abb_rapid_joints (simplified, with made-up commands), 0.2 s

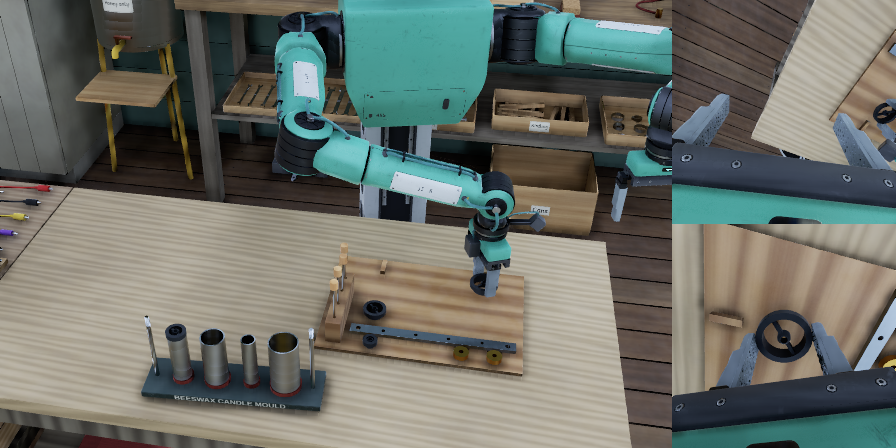R joints 87 5 -103 85 88 -77 -18, 554 88 846, 0 1 -100, 99 14 0, 57. L joints 101 54 -92 91 97 -97 37, 622 357 1048, 0 0 -100, 0 -100 0, 110. Torso joints 602. Camera 1808 -307 1923, -81 6 -59, 8 100 -1
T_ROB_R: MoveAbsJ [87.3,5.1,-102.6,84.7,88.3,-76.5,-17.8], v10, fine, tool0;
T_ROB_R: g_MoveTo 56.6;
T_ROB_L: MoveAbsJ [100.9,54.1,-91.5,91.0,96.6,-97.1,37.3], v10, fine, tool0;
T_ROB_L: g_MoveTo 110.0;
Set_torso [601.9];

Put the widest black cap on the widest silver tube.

T_ROB_R: MoveAbsJ [90.6,10.9,-102.5,87.1,91.3,-77.4,-21.8], v300, fine, tool0;
T_ROB_R: g_MoveTo 46.1;
T_ROB_L: MoveAbsJ [101.1,54.1,-91.5,90.9,96.7,-97.4,37.3], v20, fine, tool0;
Set_torso [598.8];
